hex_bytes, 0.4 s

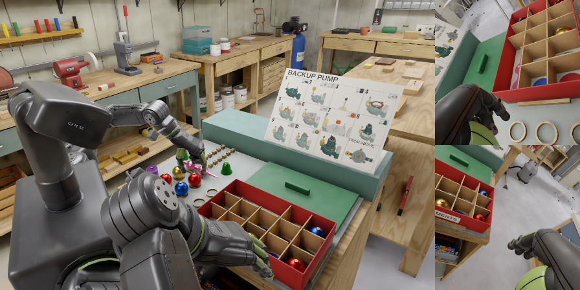R -4 406 304, 0 100 0, 87 0 49, 96, tips 15 -12 123, 21 106 124, 4 106 125, -13 107 122, -28 104 102. L -96 537 800, 0 100 -1, -99 1 13, 30, tips 15 -16 124, 15 -78 125, 6 -43 74, -9 -40 66, -21 -39 60. Base. Camera 1531, -1 48 87, 100 3 0

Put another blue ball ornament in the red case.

8067F37FC800800800000800800800800800800800800800800800800800800800711A6B9FD7FD7EF855AF2800800800800800800800800800800800800800800800800800800
